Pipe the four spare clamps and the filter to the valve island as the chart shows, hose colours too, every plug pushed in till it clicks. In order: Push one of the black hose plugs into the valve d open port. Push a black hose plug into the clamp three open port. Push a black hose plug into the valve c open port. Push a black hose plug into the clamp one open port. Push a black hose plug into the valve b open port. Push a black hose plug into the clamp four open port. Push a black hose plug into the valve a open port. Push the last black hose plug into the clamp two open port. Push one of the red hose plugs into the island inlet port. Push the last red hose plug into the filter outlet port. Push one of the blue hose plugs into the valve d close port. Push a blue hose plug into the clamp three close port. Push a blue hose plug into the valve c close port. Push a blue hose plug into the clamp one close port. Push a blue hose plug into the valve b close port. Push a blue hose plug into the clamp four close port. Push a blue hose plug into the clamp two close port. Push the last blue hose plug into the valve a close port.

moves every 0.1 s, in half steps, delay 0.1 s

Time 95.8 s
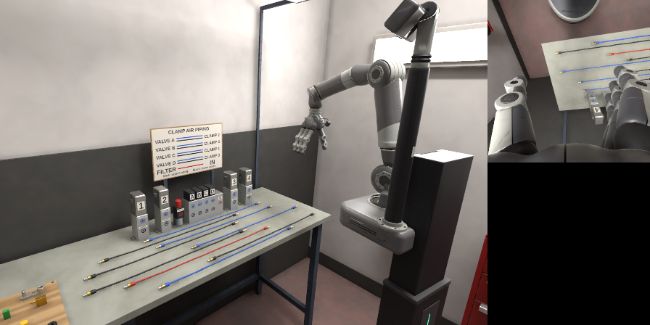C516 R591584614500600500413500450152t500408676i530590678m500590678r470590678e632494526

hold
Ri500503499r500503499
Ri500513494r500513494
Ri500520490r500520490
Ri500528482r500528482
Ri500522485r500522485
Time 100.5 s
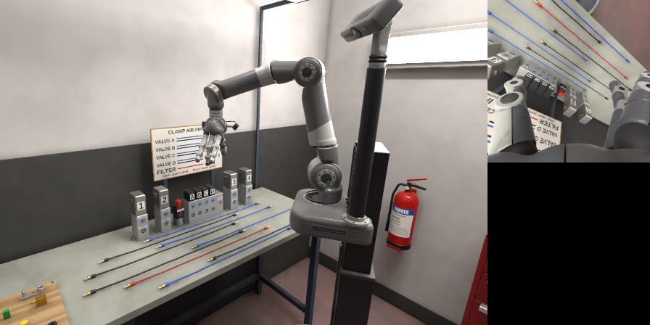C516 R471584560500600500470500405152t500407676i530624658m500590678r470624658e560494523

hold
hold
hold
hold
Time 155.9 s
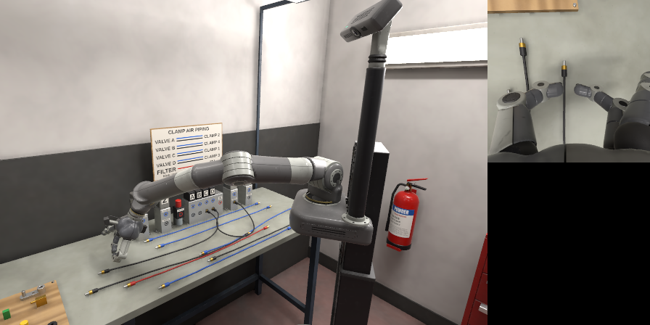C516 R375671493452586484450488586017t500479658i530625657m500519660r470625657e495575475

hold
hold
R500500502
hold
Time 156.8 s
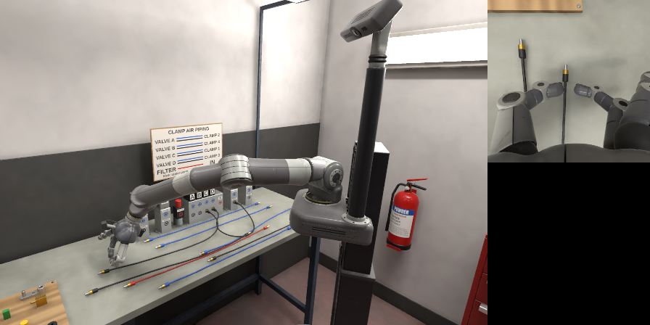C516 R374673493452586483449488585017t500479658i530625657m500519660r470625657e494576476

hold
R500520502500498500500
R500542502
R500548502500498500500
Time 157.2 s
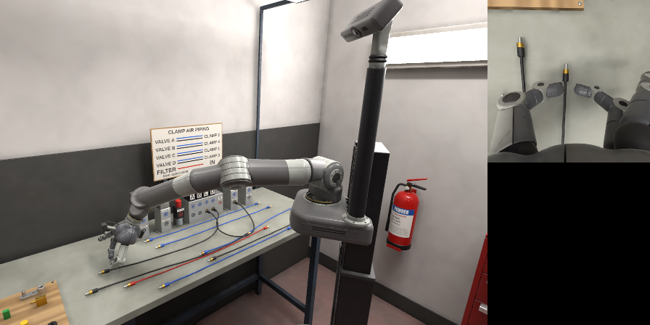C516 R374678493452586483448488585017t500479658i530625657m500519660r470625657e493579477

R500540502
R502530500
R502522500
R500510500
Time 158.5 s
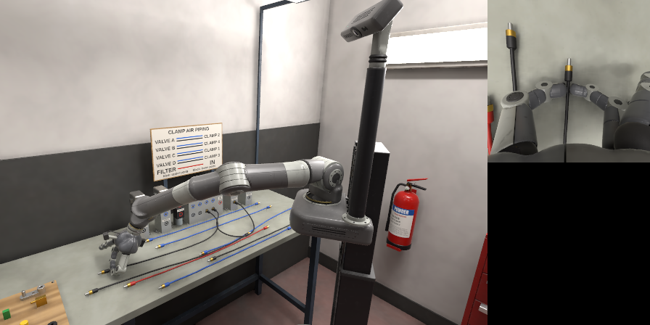C516 R374685492452586482448488584002t500485657i530625657m500511660r470625657e492583478

Rt500504498i500498502m500492495r500498502
Rt500513494i500495505m500481487r500493506
Rt500521489i500493506m500472477
Rt500520488i500492507m500471476r500492506
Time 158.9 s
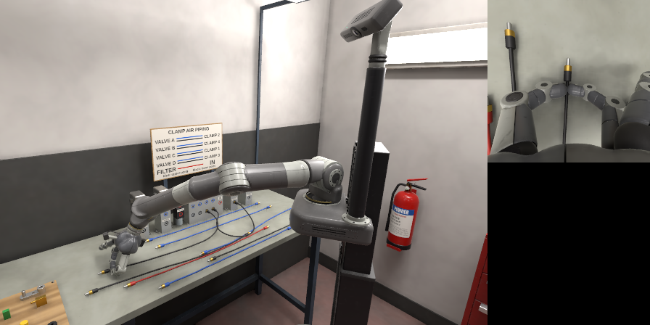C516 R374685493452586482448488585000t500486656i530622659m500508659r470621660e492583478

R500502502i500492506m500470476r500492506
R500494502t500520488i500492506m500469476r500492506
R500482500i500492506m500469475r500492506
R500466498t500520487i500492505m500468475r500492505
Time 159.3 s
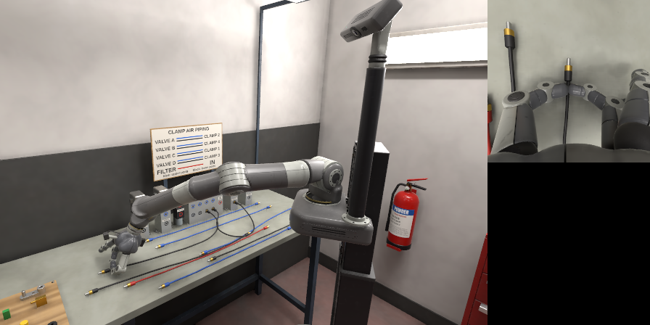C516 R374684493452586483448488584000t500487657i530613667m500509660r470615665e493582477

R500454500t500519487i500493504m500469476r500492505
R500454500t500516489i500495503m500473480r500492505
R500462500t500513492i500492505m500477485r500492505
R500478502t500510495i500492505m500482489r500492505
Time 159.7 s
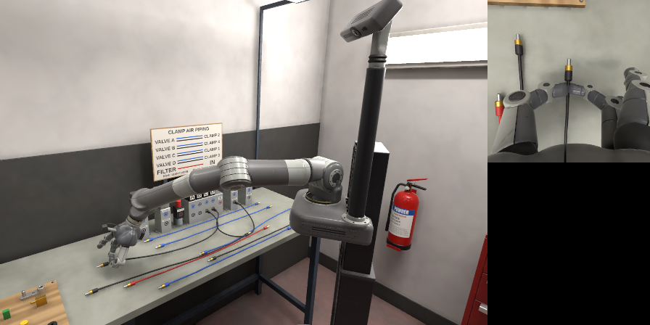C516 R374675493452586482448488584000t500488657i530605672m500509661r470605671e494576476

Ri500495502r500492504
Ri500501499r500495502
Rt500511494i500503498r500498501
Ri500499500r500498500
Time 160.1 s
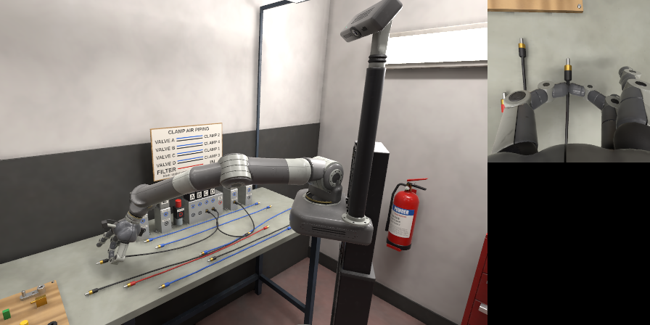C516 R374673493452586482448488584000t500487658i530600675m500509662r470596676e494575476

R502498502502502500500i500498501r500498501
R508486510505512503500
R514472519508524507500i500497501r500499500
R522460528509534506500t500512493i500498500m500480487e538486439
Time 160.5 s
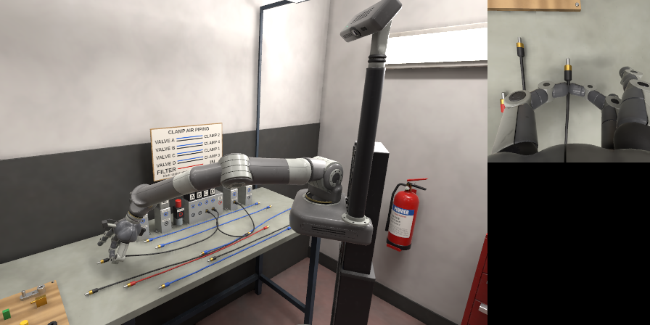C516 R375671495450586488454485587000t500487658i530599675m500509662r470595677e497573471

R528454537514542507500t500514491m500477483e544494429
R529460539516546507500t500516490i500498500m500474481r500501500
R529468539518546506500t500518488m500471478
R529482539519546504500t500519486i500499501m500468474
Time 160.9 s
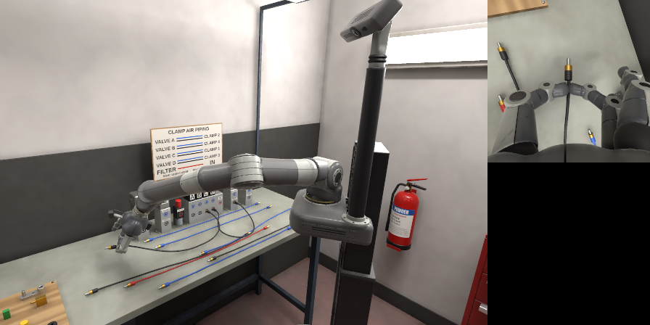C516 R381662503445583513484475596000t500488658i530595676m500509662r470595676e506574457

R529492539519546502500t500521484m500465471
R527500539518546500500
R527504539518546500500
R529506541518546498500
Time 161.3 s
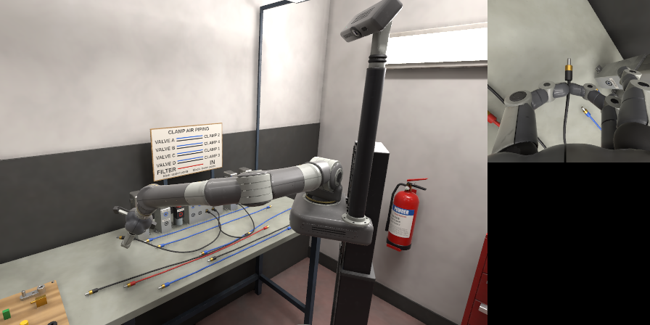C516 R388660513454579541517463591000t500488658i530595676m500509662r470595677e510587451

R529506539520544496500
R529506541519544494500
R529508541517546494500
R528508543517546492500
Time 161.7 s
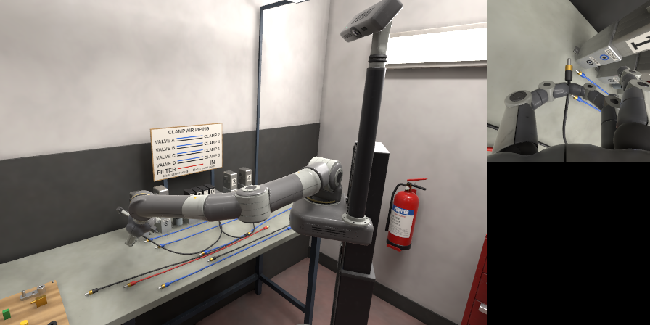C516 R394661522474573563545451575000t500488658i530595676m500509662r470595677e507597455

R524514544516544490500
R514526546512536491500
R503538544509526492500
R496542540505518495500
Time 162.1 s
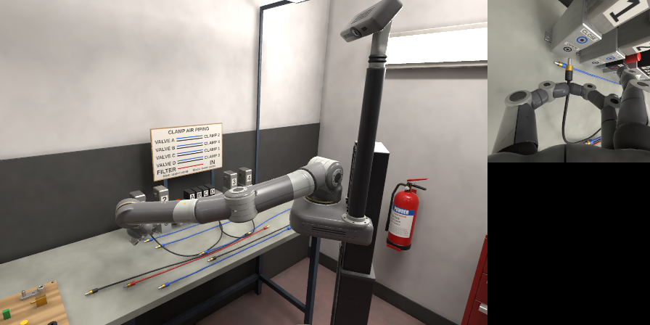C516 R399665531498566575561441553000t500489658i530595676m500509662r470595677e496603473

R490540531502510498500t500521485
R490532519t500520486i500499500m500466472r500499500
R493516508t500517488i500496501m500470476r500497501
Rt500514491i500494502m500475482r500494502
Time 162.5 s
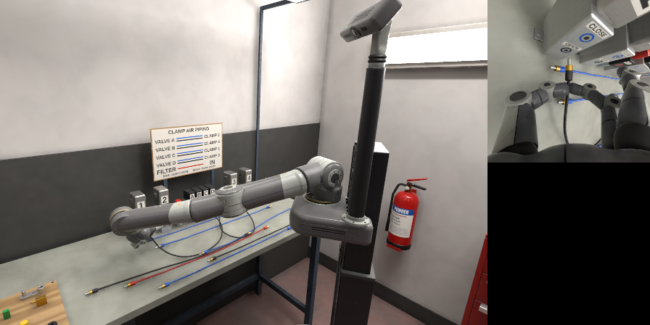C516 R397673537505565576563439548000t500489658i530594677m500509662r470594677e491607487

Rt500511493i500494502m500479486r500494502
Rt500511494i500499501m500480487r500498501
Rt500511493i500502499r500502499
Ri500504499r500504498
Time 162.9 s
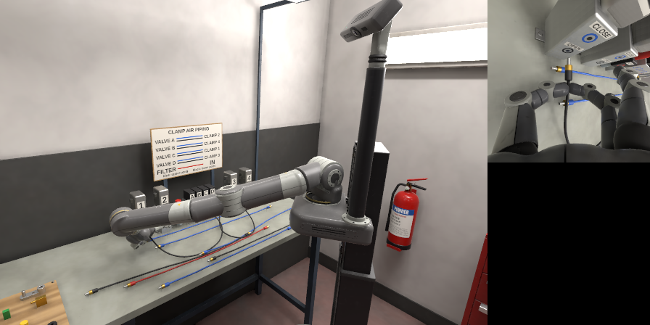C516 R397673537505565576563439548000t500488659i530589678m500509663r470589678e491607487

Ri500504499r500504498
Ri500503499
R497502503500500498500
R491502508497502497500
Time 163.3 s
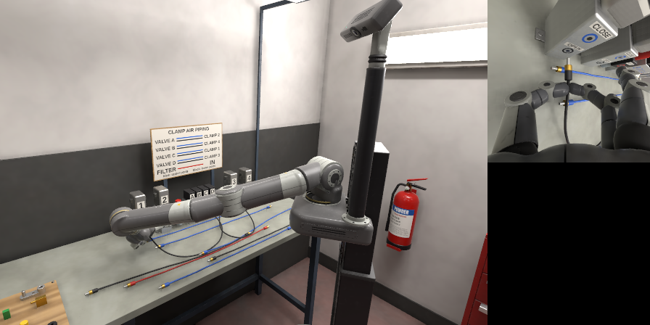C516 R397673537505565576563439548000t500488659i530594677m500509663r470593677e490607489

R491500514t500512492m500478485r500501500e478506589
Rt500514491m500475482e489504553
R500498502
Rt500511493i500499500m500480486r500498501
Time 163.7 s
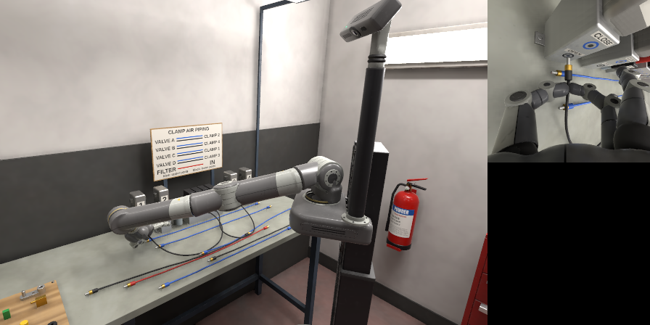C516 R396673539506566575563439549000t500488659i530594677m500509663r470594676e487608501

R500500502r500499500
Ri500501500
Rr500501500
hold
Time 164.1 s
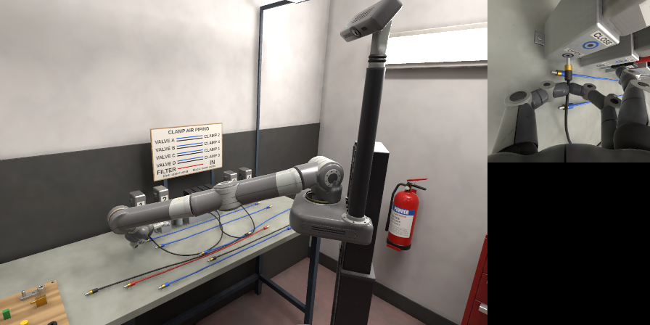C516 R396673539506566575563439548000t500488659i530594677m500509663r470593677e487608501

Rr500501500
R502498498
hold
hold
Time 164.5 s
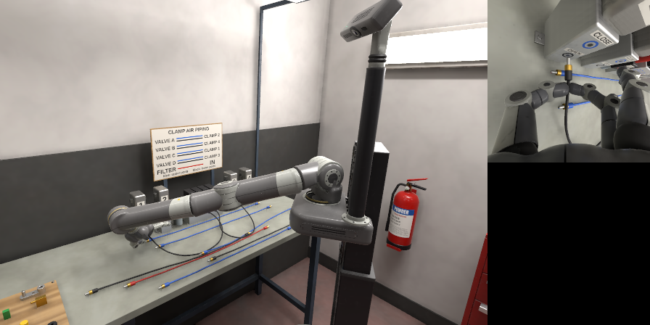C516 R396673538506566575563439548000t500488659i530595677m500509663r470594677e487608500

hold
R507502494
R518500488
R516496486t500512492m500478485
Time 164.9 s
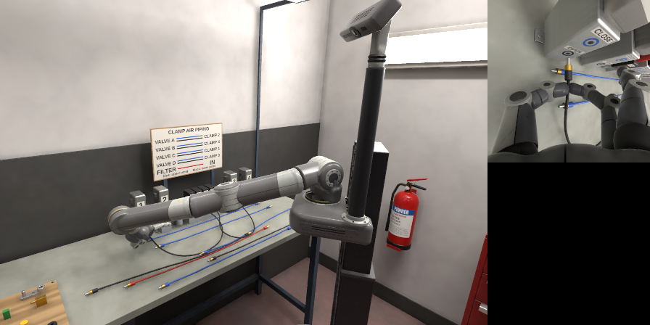C516 R398674537506566575563439549000t500488659i530595677m500509663r470594677e490606489

Rt500515491m500475482
Ri500499500m500476482r500499500
Rt500511493m500480486
Rt500511493
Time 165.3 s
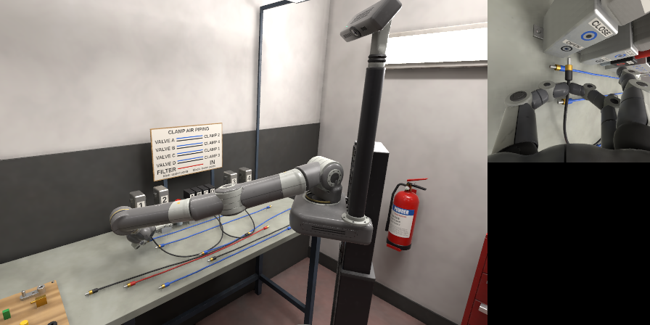C516 R398673537506566575563439549000t500488659i530594677m500509663r470593677e490606487

hold
Rr500501500
hold
R504500499 B501500500
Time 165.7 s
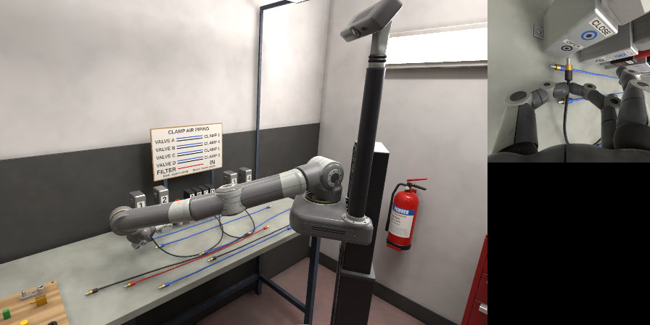C516 R398673537506566575563439549000t500488659i530594677m500509663r470594677e490606487

R508500498i500501500 B504500500
R511498496 B506500500
R513500495 B508500500
R519500494 B510500500
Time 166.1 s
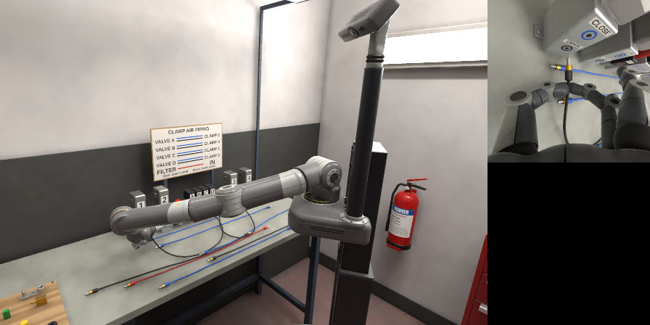C516 R398673537506566575563439549000t500488659i530595677m500509663r470594677e490605481

R523498493 B512500500
R525500491500502500500 B513500500
R525500491 B514500500
R527500492 B514500500
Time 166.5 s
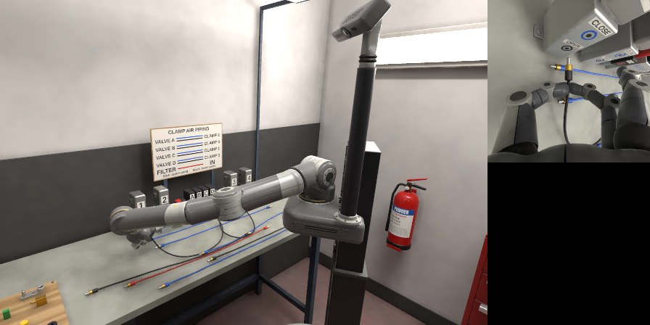C516 R398673536506566575563439548000t500488659i530595677m500509663r470594677e489604474

R529500492 B515500500
R529498492e527504462 B515500500
R527498492 B514500500
R525500493 B513500500
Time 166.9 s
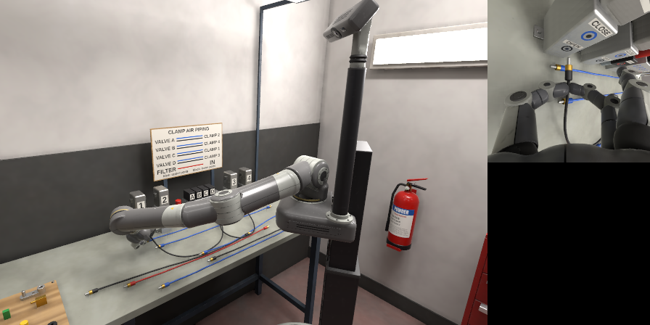C516 R398673537506566575563439548000t500488659i530595677m500509663r470594677e488605467

R523498493 B512500500
R519500494 B511500500
R515500495 B509500500
R511500496 B506500500
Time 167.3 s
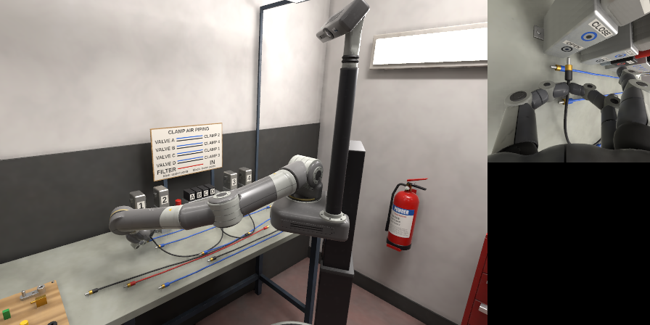C516 R398673537506566575563439548000t500488659i530595677m500509663r470594677e487605464

R508498498 B504500500
hold
hold
R502500500
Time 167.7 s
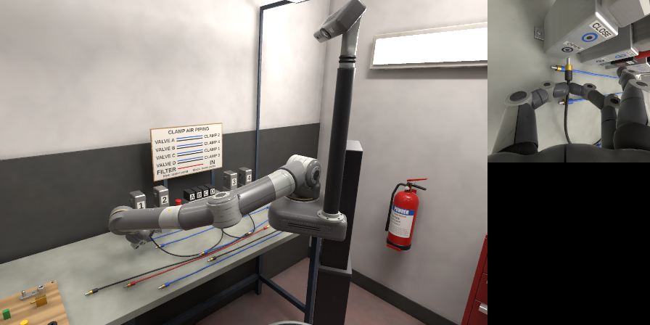C516 R398673537507566575563439548000t500488659i530595677m500509663r470594677e487604463

hold
hold
R500500502
hold
hold
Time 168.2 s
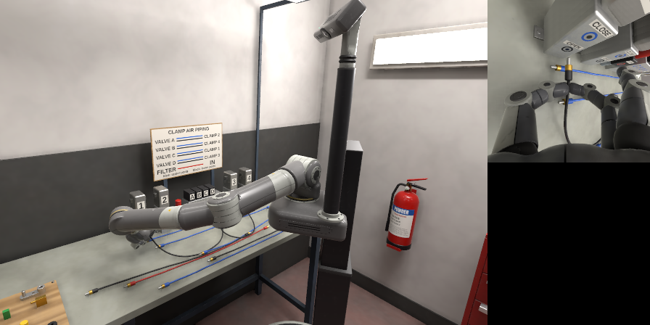C516 R398673537507566575563439548000t500488659i530595677m500509663r470594677e487605463

R493500506498500498500
R486500513
R485502515498500498500
R488502513
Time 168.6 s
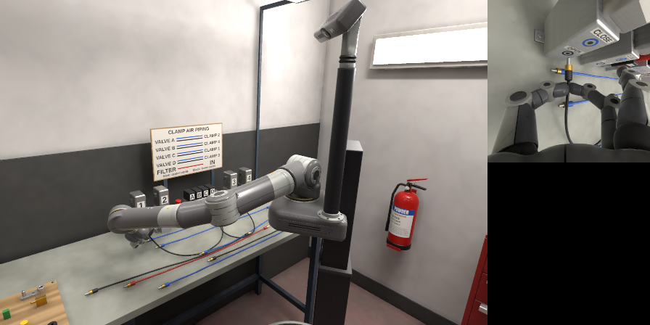C516 R396674539508567574562439549000t500488659i530595677m500509663r470594677e484604467

R490500510
R490498512
R491498514
R492500518t500512492m500478485
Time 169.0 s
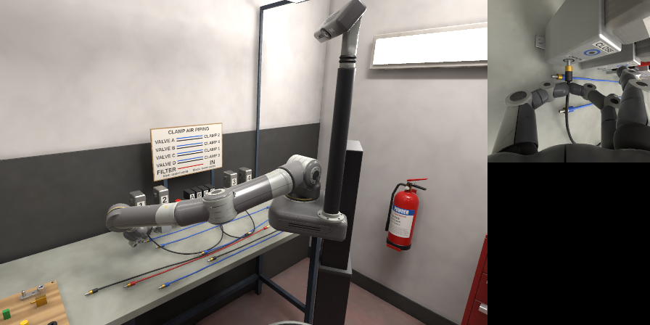C516 R394673541508567574562439549000t500488659i530595677m500509663r470594677e482604469

R492500522t500514491m500475482
R493500526t500516489m500472479
R493498524t500518488m500469476
R490498522t500520486m500467473
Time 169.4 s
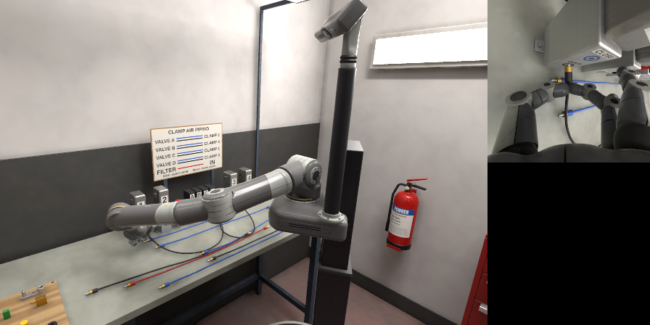C516 R393674543507567573562439550000t500489658i530595677m500509662r470594677e481604471

R490498522t500522484m500464470
hold
R497498513
R499498506m500465470
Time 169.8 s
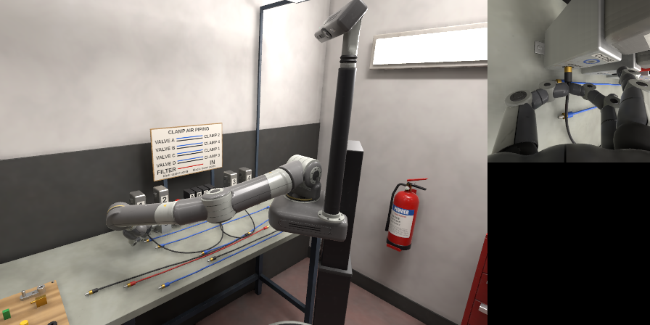C516 R392674543507567574562439550000t500489658i530595677m500509662r470594677e481604471

R502498500
R503498493
R503498495
hold
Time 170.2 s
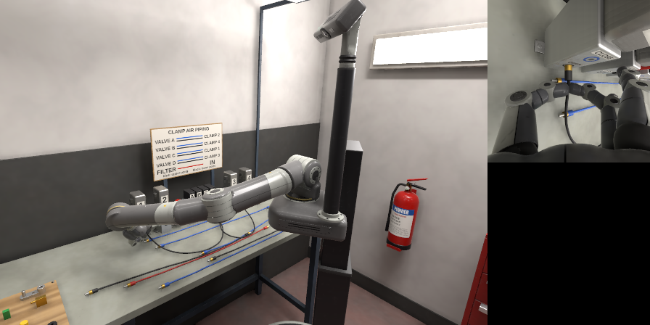C516 R393674542508567574562439549000t500489658i530595677m500509662r470594677e481604470

R502500498t500519486i500498500m500468474r500498500
Rt500516489i500496502m500472479r500495502
Rt500514491m500475482
Rt500509493i500506497m500483487r500506498
Rt500499497i500521488m500498494r500517491
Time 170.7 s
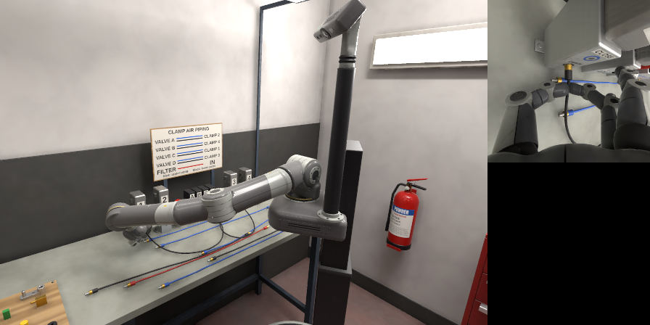C516 R393674542508567574562439549000t500488659i530592678m500509663r470591678e482604470

R500498500t500491499i500522487m500509497r500529483
Rt500490500i500521487m500510498r500523486
R502500498i500517487m500511500r500516489
Rt500496501i500511491m500505501r500509492
